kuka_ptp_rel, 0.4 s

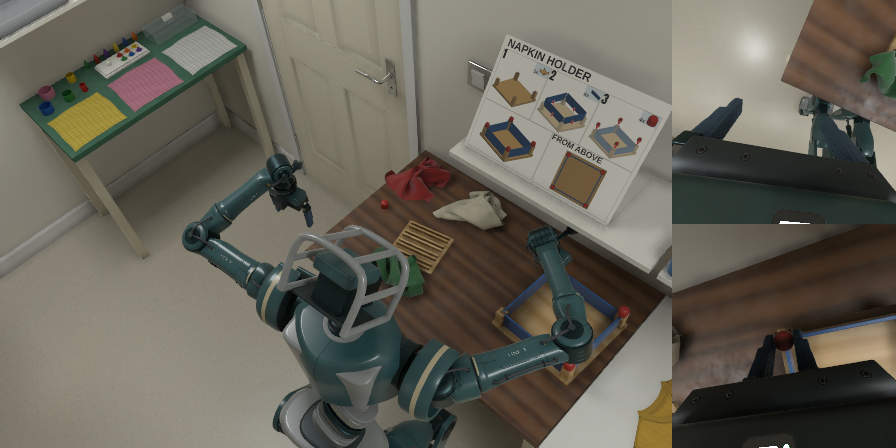R joints 100 44 -104 85 -104 70 59, 608 -276 854, 40 -11 -91, -25 -97 1, 26. L joints 121 91 -95 119 -78 113 -150, 309 421 959, 0 0 -100, 0 -100 0, 110. Torso joints 266. Base. Camera -430 -529 2369, 43 45 -78, 59 -80 -14

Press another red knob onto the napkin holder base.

R: PTP_REL {A1 -0.58, A2 -0.06, A3 0.30, A4 -0.20, A5 -0.36, A6 -0.14, A7 0.00}
R: GRIP(0.0)
L: PTP_REL {A1 -0.08, A2 0.01, A3 -0.07, A4 0.05, A5 -0.07, A6 -0.12, A7 0.00}
